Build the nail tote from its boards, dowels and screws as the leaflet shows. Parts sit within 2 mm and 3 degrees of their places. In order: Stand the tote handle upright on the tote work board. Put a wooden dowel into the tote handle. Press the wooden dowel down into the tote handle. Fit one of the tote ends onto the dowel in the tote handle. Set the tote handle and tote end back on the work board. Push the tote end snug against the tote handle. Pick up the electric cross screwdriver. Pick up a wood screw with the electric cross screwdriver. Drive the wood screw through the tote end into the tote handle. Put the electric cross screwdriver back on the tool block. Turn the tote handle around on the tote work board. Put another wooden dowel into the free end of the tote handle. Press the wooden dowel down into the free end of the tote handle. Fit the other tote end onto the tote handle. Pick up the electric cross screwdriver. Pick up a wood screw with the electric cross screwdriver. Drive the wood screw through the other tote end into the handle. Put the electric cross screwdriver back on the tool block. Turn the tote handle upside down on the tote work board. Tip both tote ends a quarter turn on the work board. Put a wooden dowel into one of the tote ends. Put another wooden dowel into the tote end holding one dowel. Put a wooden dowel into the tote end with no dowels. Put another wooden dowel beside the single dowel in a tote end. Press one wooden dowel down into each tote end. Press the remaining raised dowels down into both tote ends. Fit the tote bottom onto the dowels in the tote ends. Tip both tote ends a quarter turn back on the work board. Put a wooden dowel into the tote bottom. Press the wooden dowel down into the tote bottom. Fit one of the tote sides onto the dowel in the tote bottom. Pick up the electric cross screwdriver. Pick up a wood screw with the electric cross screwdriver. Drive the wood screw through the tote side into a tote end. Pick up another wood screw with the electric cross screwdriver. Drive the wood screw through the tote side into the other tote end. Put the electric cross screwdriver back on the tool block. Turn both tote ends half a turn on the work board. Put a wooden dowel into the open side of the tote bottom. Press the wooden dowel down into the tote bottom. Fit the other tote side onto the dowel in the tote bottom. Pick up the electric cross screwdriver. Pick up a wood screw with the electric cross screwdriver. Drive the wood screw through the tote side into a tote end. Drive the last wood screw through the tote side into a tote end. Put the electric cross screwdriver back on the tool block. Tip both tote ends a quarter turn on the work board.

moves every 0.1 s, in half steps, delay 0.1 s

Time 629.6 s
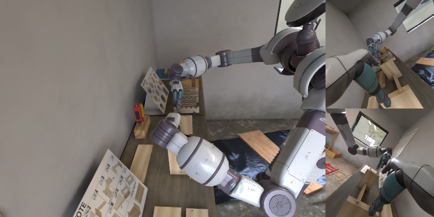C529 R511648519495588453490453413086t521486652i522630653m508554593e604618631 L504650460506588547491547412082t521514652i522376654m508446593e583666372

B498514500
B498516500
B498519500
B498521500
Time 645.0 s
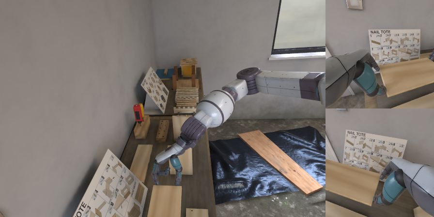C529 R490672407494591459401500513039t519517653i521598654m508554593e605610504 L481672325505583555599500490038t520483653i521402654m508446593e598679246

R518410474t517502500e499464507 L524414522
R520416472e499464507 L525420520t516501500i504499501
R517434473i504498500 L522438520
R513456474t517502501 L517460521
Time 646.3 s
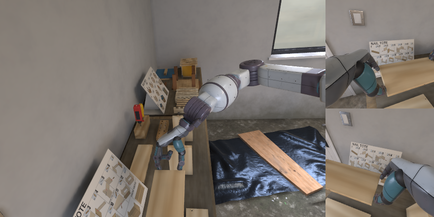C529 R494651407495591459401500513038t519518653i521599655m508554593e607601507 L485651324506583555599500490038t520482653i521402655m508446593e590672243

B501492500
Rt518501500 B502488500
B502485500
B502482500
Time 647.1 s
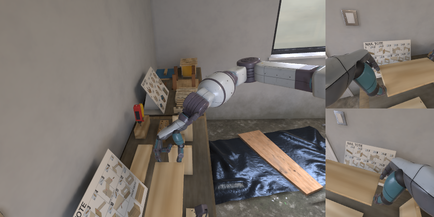C529 R494651419495591459401500513039t519517653i521598655m508554593e607601518 L485651336506583555599500490038t520482653i521402655m508446593e590672254

B504470500
Rt518503499 Li504499500 B504468500
B504465500
B504463500
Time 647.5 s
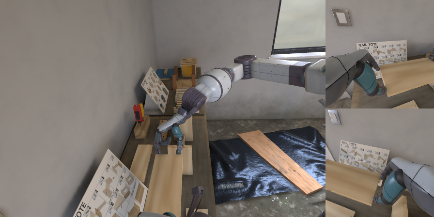C529 R494651431495591459401500513039t519517653i521599654m508554593e607601530 L485651349506583555599500489038t521483653i521402655m508446593e590672266

Ri505496500 Lt516501500 B504462500
Ri506496500 L507502526 B505461500
R502498476 B505460500
Rt518503501 B505458500
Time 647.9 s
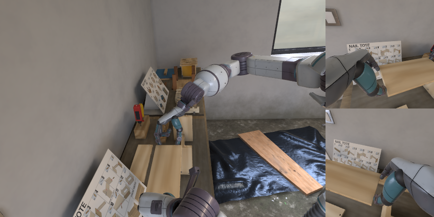C529 R494651447495591459401500513039t519517652i521599654m508554593e607601545 L485651364506583555599500489038t521483653i521402654m508446593e590672281

Ri505495501 B505457500
Rt518504501 Lt516500500 B505457499
B505457499
B505457500
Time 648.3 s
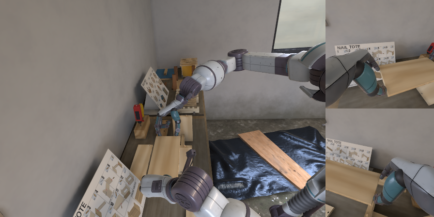C529 R494651465495591459401500513038t519518653i522599655m508554593e607600562 L485651382506583555599500489038t521483653i521402654m508446593e590672298

Li504499501 B505457500
B505457500
B505457500
Ri504495500 B505458500
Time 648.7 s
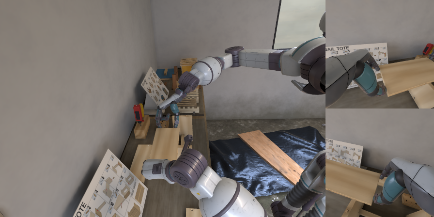C529 R494651482495591459401500513038t520518654i522599655m508554593e607600580 L485651399506583555599500489038t521482653i521401654m508446593e590672316

Rt518503499 B504459500
Ri504494500 B504460500
Lt517501500 B504461500
B505463500
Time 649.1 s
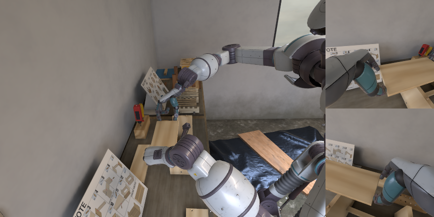C529 R494651498495591459401500513039t520518653i522599655m508554593e607600596 L485651416506583555599500489038t521482653i521401655m508446593e590672332

Li504500501 B504465500
B504467500
B503469500
Rt518504500 B503472500
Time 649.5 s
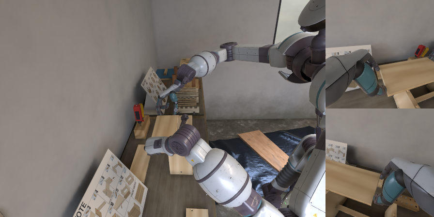C529 R494651512495591459401500513039t520517653i521599655m508554593e607601611 L485651430506583555599500489038t521482653i521402655m508446593e590672347

B503474500
B503476500
B503478500
B502482500
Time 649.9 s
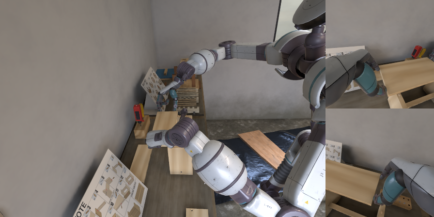C529 R494651523495591459401500513039t520517653i521599655m508554593e607600621 L485651440506583555599500489038t521482653i521402655m508446593e590672358

B502485500
Ri504494500 B501488500
B501490500
B501493500
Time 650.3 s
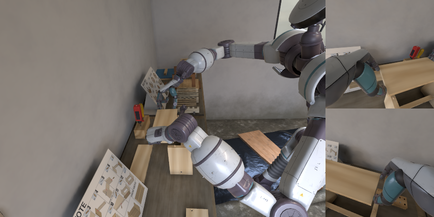C529 R494651529495591459401500513039t520517653i521598655m508554593e607600628 L485651446506583555599500489038t521482653i521402655m508446593e590672364

hold
hold
hold
Rt518505501
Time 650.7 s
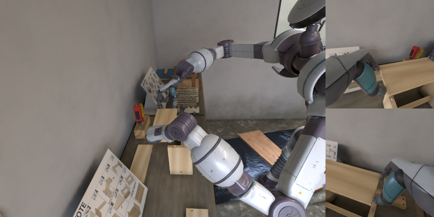C529 R494651530495591459401500513039t520517653i521598655m508554593e607600630 L485651448506583555599500489038t521482653i521402655m508446593e589672366

Rt519505501
hold
Rt519505500 Li504499500
Rt519505499
